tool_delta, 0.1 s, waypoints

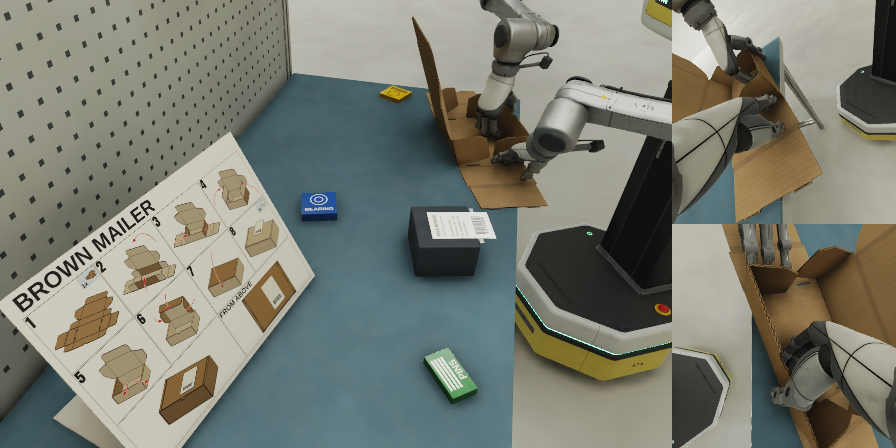R 432 663 1209, 41 85 34, -66 53 -53, 33, tips 14 23 133, 24 72 134, 5 72 132, -11 76 131. L 419 684 948, 1 100 -6, 7 -6 -100, 51, tips 26 -88 116, 37 -152 108, 10 -159 118, -24 -155 108. Base. Camera 1540, 0 63 77, 100 0 0

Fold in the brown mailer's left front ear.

R498503508505501499485t500508499i500501501m501506503r500500500 L490448499500499508501i500501500m496494493r499500499 B500499500
